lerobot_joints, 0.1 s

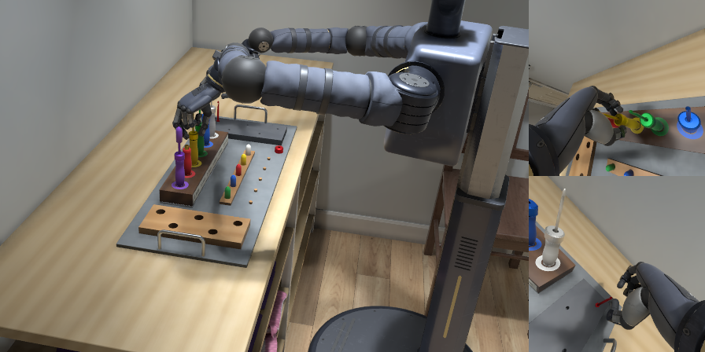R joints 70 37 -72 80 -119 50 -162, 688 -156 101, 11 5 -99, 89 44 12, 13, tips 18 27 106, 17 67 108, 6 43 74, -10 40 66, -22 39 60. L joints 98 28 -105 94 62 -91 109, 600 153 142, -2 2 -100, -76 -65 0, 25, tips 14 -27 124, 24 -67 126, 6 -67 126, -10 -39 65, -21 -39 59. Torso joints 680. Base. Camera -101 1437 854, 31 -81 -50, -92 -39 5
{"right_j1.pos": 70.0, "right_j2.pos": 37.1, "right_j3.pos": -71.6, "right_j4.pos": 79.8, "right_j5.pos": -118.9, "right_j6.pos": 50.5, "right_j7.pos": -162.3, "right_grip.pos": 13, "right_thumb_x.pos": 17.5, "right_thumb_y.pos": 27.4, "right_thumb_z.pos": 106.1, "right_index_x.pos": 17.2, "right_index_y.pos": 67.0, "right_index_z.pos": 108.2, "right_middle_x.pos": 6.1, "right_middle_y.pos": 43.4, "right_middle_z.pos": 73.8, "right_ring_x.pos": -10.1, "right_ring_y.pos": 39.7, "right_ring_z.pos": 66.3, "right_little_x.pos": -21.6, "right_little_y.pos": 39.0, "right_little_z.pos": 59.8, "left_j1.pos": 98.4, "left_j2.pos": 27.5, "left_j3.pos": -105.5, "left_j4.pos": 94.4, "left_j5.pos": 61.8, "left_j6.pos": -90.6, "left_j7.pos": 108.6, "left_grip.pos": 26, "left_thumb_x.pos": 14.4, "left_thumb_y.pos": -26.9, "left_thumb_z.pos": 123.9, "left_index_x.pos": 24.2, "left_index_y.pos": -67.2, "left_index_z.pos": 125.8, "left_middle_x.pos": 6.1, "left_middle_y.pos": -66.9, "left_middle_z.pos": 125.6, "left_ring_x.pos": -9.9, "left_ring_y.pos": -39.3, "left_ring_z.pos": 65.3, "left_little_x.pos": -20.9, "left_little_y.pos": -39.1, "left_little_z.pos": 59.2, "t1.pos": 680.3, "forward.pos": 0.0, "left.pos": 0.0, "turn_left.pos": 0.0}

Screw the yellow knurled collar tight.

{"right_j1.pos": 69.8, "right_j2.pos": 37.1, "right_j3.pos": -71.6, "right_j4.pos": 79.8, "right_j5.pos": -118.9, "right_j6.pos": 50.3, "right_j7.pos": -162.3, "right_grip.pos": 13, "right_thumb_x.pos": 17.9, "right_thumb_y.pos": 26.9, "right_thumb_z.pos": 106.4, "right_index_x.pos": 16.9, "right_index_y.pos": 66.7, "right_index_z.pos": 108.1, "right_middle_x.pos": 6.0, "right_middle_y.pos": 43.5, "right_middle_z.pos": 74.1, "right_ring_x.pos": -10.1, "right_ring_y.pos": 39.8, "right_ring_z.pos": 66.5, "right_little_x.pos": -21.3, "right_little_y.pos": 39.0, "right_little_z.pos": 59.8, "left_j1.pos": 97.0, "left_j2.pos": 19.2, "left_j3.pos": -104.9, "left_j4.pos": 81.3, "left_j5.pos": 70.9, "left_j6.pos": -103.0, "left_j7.pos": 127.0, "left_grip.pos": 26, "left_thumb_x.pos": 13.8, "left_thumb_y.pos": -27.1, "left_thumb_z.pos": 124.0, "left_index_x.pos": 24.2, "left_index_y.pos": -66.8, "left_index_z.pos": 125.7, "left_middle_x.pos": 6.1, "left_middle_y.pos": -66.5, "left_middle_z.pos": 125.6, "left_ring_x.pos": -10.3, "left_ring_y.pos": -39.4, "left_ring_z.pos": 66.1, "left_little_x.pos": -20.9, "left_little_y.pos": -39.1, "left_little_z.pos": 59.0, "t1.pos": 681.7, "forward.pos": 0.0, "left.pos": 0.0, "turn_left.pos": 0.0}
